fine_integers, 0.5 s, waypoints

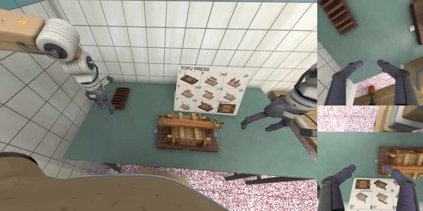R 361 -284 229, 1 1 -100, -14 99 1, 69, tips 0 -43 146, 0 43 146. L 331 330 177, 0 0 -100, -26 -97 0, 33, tips 0 25 146, 0 -25 146. Base. Head 14 52. Camera 92 19 596, 60 15 -79, 25 -97 0
36104,-28440,22880,-2274,31266,152,6928,0,-4310,14559,0,4278,14608,33054,32991,17677,31128,-4120,-69,3314,0,2512,14598,0,-2462,14642,0,0,0,2480,8998

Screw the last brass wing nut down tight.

34512,-31112,22880,-2278,31339,65,6984,0,-4268,14558,0,4285,14584,33054,33029,17648,31139,-4255,-45,3246,0,2511,14603,0,-2406,14644,11,32,-11,2477,8998
